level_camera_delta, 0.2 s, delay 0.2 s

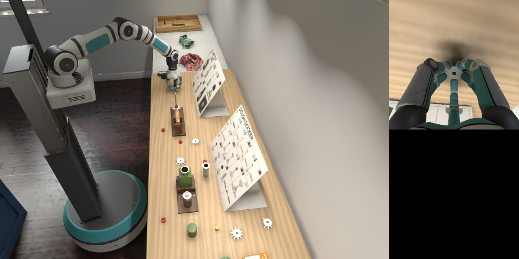R -160 1043 1603, 0 100 0, 64 0 77, 31, tips 0 -23 148, 22 -7 148, 14 19 147, -14 19 148, -23 -7 147. Base. Camera 1059, -1 67 74, 100 2 0

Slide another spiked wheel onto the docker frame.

R500498500500500500483t500514492i482505489m489485490r512484489l519506490
